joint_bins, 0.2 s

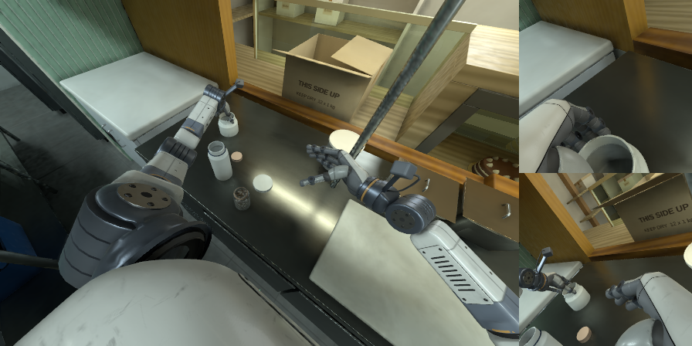R joints 49 36 -66 110 72 -25 63, 397 113 222, -32 88 -35, 94 34 0, 96, tips 15 -12 123, 21 106 124, 4 106 125, -13 107 122, -28 104 102. L joints 37 45 -6 53 18 -57 59, 541 560 88, 31 -7 -95, -36 -93 -5, 61, tips 16 -10 125, 21 -85 126, 4 -88 125, -13 -83 122, -27 -83 109. Torso joints 644. Head 37 54. Camera 98 44 576, 46 35 -81, 61 -80 0

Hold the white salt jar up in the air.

128 128 128 128 128 128 128 255 128 128 128 128 128 128 128 128 128 128 128 128 128 128 128 128 128 128 128 128 128 128 123 128 128 128 128 128 128 128 128 128 128 128 128 128 128 128 128 128 128
